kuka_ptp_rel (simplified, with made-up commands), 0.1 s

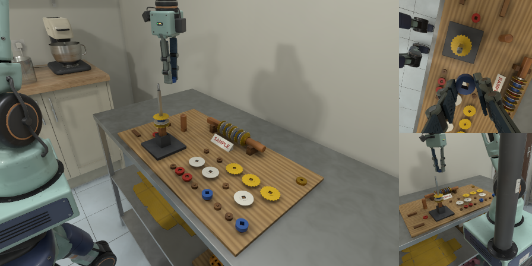R joints -46 14 -43 97 10 73 59, 469 76 303, 0 0 -100, 85 53 0, 30. Torso joints 394. Base. Camera 92 -548 510, 54 68 -50, 79 -62 1

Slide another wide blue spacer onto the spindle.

PTP_REL {A1 -1.52, A2 -0.72, A3 0.75, A4 0.73, A5 -0.59, A6 -0.18, A7 1.95}
GRIP(20.6)
